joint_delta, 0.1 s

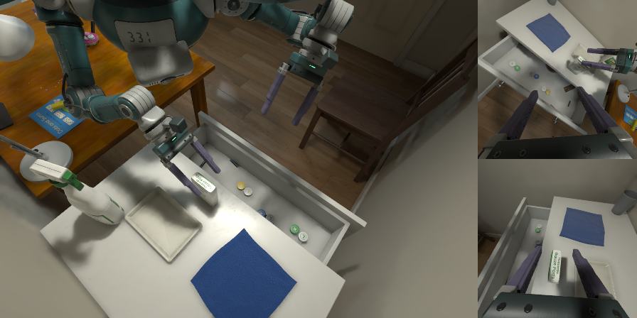R joints 37 3 -50 101 -155 75 12, 398 103 138, 48 54 -69, 75 -67 0, 63. L joints -14 55 46 127 -86 99 20, 277 298 217, 42 -42 -80, -11 -90 42, 80. Torso joints 621. Camera 661 144 668, -51 7 -86, 10 99 2

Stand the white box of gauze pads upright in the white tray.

R475502487489469472512497 L500500500500500500500500
